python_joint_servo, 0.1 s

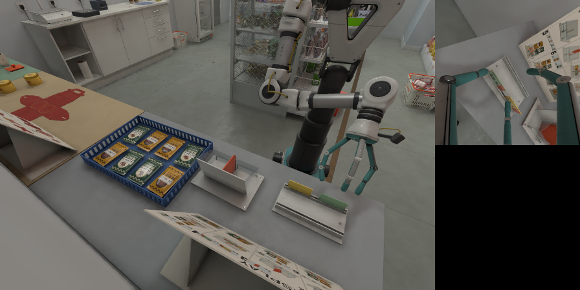R joints 30 10 -70 108 -13 -101 136, 551 42 106, 68 -12 -73, 21 -92 34, 101, tips 0 -57 200, 49 29 200, -49 29 200. Torso joints 418. Base. Camera 1026 -154 617, -68 -29 -68, -37 93 -3
arm.servo_j([0.516, 0.166, -1.229, 1.886, -0.221, -1.758, 2.381])
arm.gripper.move(0.101)
arm.move_thumb(0.000, -0.057, 0.200)
arm.move_index(0.049, 0.029, 0.200)
arm.move_middle(-0.049, 0.029, 0.200)
torso.move(0.418)
base.move(0.000, 0.000, 0.000)

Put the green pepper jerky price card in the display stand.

arm.servo_j([0.518, 0.169, -1.213, 1.811, -0.204, -1.680, 2.389])
arm.move_index(0.050, 0.029, 0.200)
